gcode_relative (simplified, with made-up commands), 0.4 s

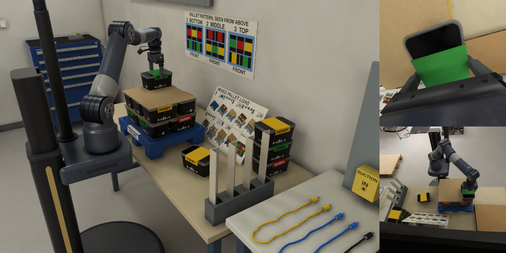R 493 399 339, 0 0 -100, -8 100 0, 109. Base. Camera -162 -1204 841, 43 79 -44, 88 -48 -2

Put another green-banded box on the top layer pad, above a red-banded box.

G91 G1 X-0.1 Y0.2 Z-0.8 A0.0 B0.1 C0.0 S110.0
